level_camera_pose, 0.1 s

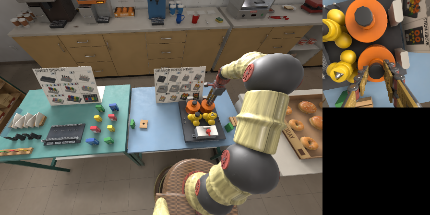R 367 756 535, 0 100 0, 11 0 99, 34. Base. Camera 926, 0 85 53, 100 0 0
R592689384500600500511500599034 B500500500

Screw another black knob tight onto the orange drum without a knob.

R592689384501600500559499581025
